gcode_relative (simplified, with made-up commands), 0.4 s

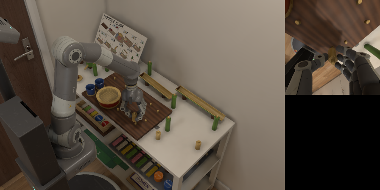R 451 -39 100, -9 -17 -98, 62 -78 8, 24, tips 0 -24 176, 30 19 177, 0 23 178, -30 19 177. Base. Camera -287 -853 1371, 49 50 -71, 71 -70 0

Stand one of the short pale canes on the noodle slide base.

G91 G1 X-0.6 Y-4.1 Z-10.3 A0.0 B0.0 C0.0 S8.9
